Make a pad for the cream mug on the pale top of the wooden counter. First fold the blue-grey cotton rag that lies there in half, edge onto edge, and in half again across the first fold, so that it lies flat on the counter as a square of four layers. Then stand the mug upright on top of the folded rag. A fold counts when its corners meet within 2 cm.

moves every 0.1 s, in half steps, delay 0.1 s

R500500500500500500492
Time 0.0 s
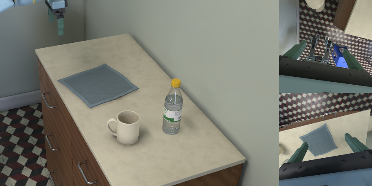C534 R432702658499600500458500591110e380662604 L377695755501600501543500410110e344656823

R506510494500498500500
R518528483500496500479
R528546471500494500500
R538560462500492500485
R543568458500492500500
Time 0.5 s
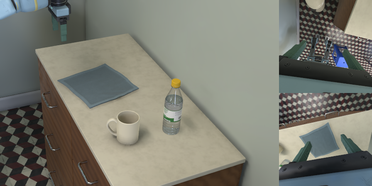C534 R437709653499600500454500589081e381666603 L377695755501600501543500410110e344656823

R545572457500492500484
R545572457499490498500
R545572457499490498485
R546570457500490500500
R546572455500490500488
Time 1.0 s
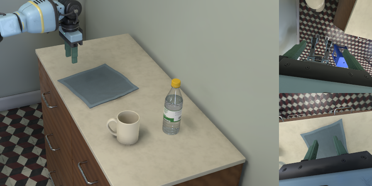C534 R449729641499600500447500584045e384677601 L377695755501600501543500410110e344656823

R548570454499490498500
R550566453499490498500
R550558453499492498500
R548548456501492497500
R538536464501494497500
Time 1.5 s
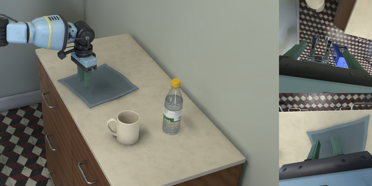C534 R462747628499600500439500579033e390679604 L377695755501600501543500410110e344656823

R527524474499496498500
R516512484
R507504496500498500500
hold
R500500500
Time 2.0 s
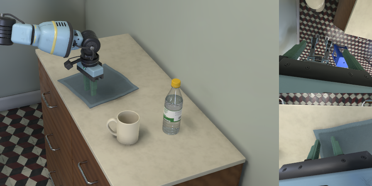C534 R467752623500600500436500577033e394680607 L377695755501600501543500410110e344656823

hold
R500506494
R500516487
R500528481
R502532480500502500500
R501532485
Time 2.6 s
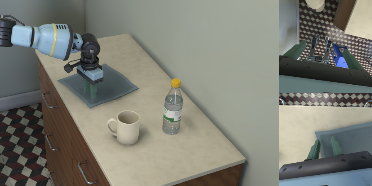C534 R467756620500600500437500577033e394682607 L377695755500600501543500410110e344656823

R501528489
R500520494
R499512498
hold
R500502500
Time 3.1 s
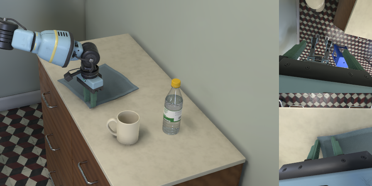C534 R467762618500600500437500578033e395683607 L377695755500600501543500410110e344656823

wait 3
R500502500
R500504500
R500504500
R500506500
hold
hold
R500506500500500500490
R497506503500500500490
R495506504500500500490
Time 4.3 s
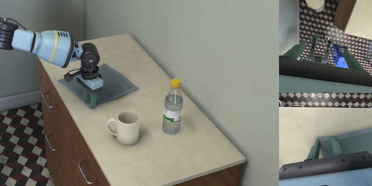C534 R468762618500600500437500578024e395684607 L377695755501600501543500410110e344656823

R493506504500500500490
R493506504500500500490
R494508506498500501494
R494508506498500501495
R494506506501500502500
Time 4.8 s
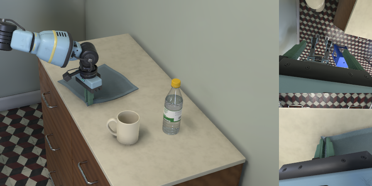C534 R466762620501600500437500578006e394684606 L377695755501600501543500410110e344656823

R493506504
hold
hold
R498506501500500500490
hold
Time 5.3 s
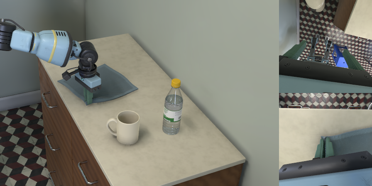C534 R466762621500600500437500578004e393684606 L377695755501600501543500410110e344656823

R491490505
R484468514
R479450524
R474440528
R469440534
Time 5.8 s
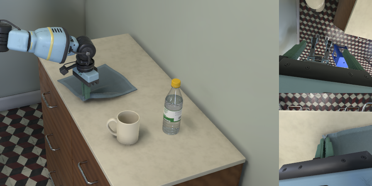C534 R463756624501600500437500578004e390683603 L377695755500600501543500410110e344656823

R463440540
R455448549
R449462555
R448490558
R450520557
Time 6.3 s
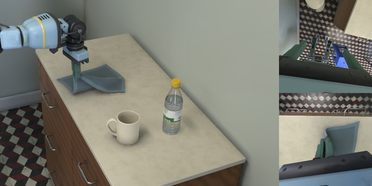C534 R452741636501600500437500578004e384685599 L377695755500600501543500410110e344656823

R456540551
R462548545
R468550536
R474550530
R482546523
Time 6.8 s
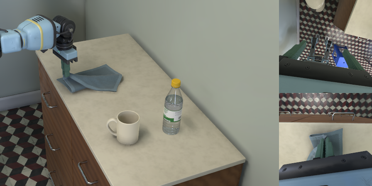C534 R440753650500600500437500578004e384689598 L377695755500600501543500410110e344656823

R486538515
R492522509
R497508503
hold
hold
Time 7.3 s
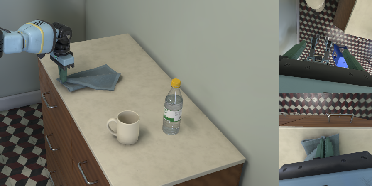C534 R437759653500600500437500578004e385688598 L377695755501600501543500410110e344656823

R498500507
R494500513500500500511
R495500510
hold
hold
